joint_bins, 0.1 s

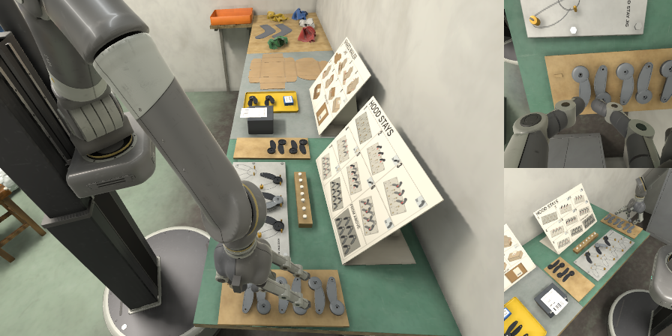R joints 63 33 7 113 -15 39 -39, 336 -417 881, 2 -1 -100, 91 -41 2, 8, tips 0 -17 176, 30 125 157, 0 15 178, -30 125 156. Torso joints 772. Base. Camera 307 -674 1485, 16 71 -68, 96 -27 -6

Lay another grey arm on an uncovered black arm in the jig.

128 130 128 128 128 125 129 14 128 128 128 128 128 128 128 128 128 128 128 128 128 128 128 128
